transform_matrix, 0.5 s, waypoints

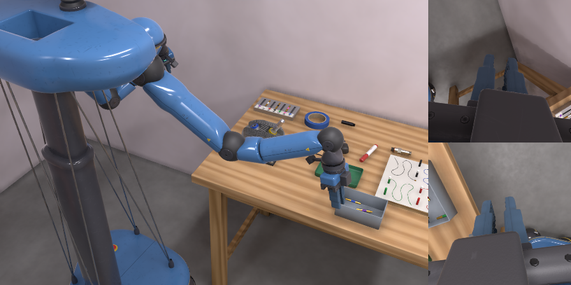R 185 -849 1015, -3 -26 -97, -99 11 0, 16. L 590 128 1011, 38 18 -91, 85 -45 27, 16. Base. Camera -878 -1092 2039, 66 44 -61, 54 -84 -2
right matrix: -0.103 -0.994 -0.031 0.185 -0.960 0.107 -0.259 -0.849 0.261 0.003 -0.965 1.015; gripper: 0.016
left matrix: 0.359 0.852 0.382 0.590 0.874 -0.450 0.182 0.128 0.327 0.268 -0.906 1.011; gripper: 0.016
base: 0.000 0.000 0.000

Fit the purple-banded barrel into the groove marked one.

right matrix: -0.103 -0.994 -0.030 0.185 -0.960 0.107 -0.259 -0.849 0.261 0.003 -0.965 1.015
left matrix: 0.359 0.852 0.381 0.591 0.874 -0.450 0.182 0.128 0.327 0.268 -0.906 1.011
base: -0.057 -0.070 0.194
